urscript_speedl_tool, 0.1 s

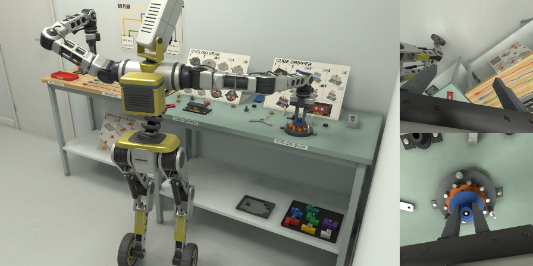R 495 713 1645, 0 100 0, 89 0 -46, 23. L -578 461 1951, 0 100 0, -18 0 98, 110. Base. Camera 778, 0 43 90, 100 0 0

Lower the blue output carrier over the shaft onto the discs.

speedl(in_tool([0.000, -0.001, 0.056, 0.00, 0.00, 0.00]), a=5) # right
rq_move(255) # right
speedl(in_tool([0.000, 0.000, 0.000, 0.00, 0.00, 0.00]), a=5) # left
rq_move(0) # left
set_base([0.000, 0.000, 0.00])
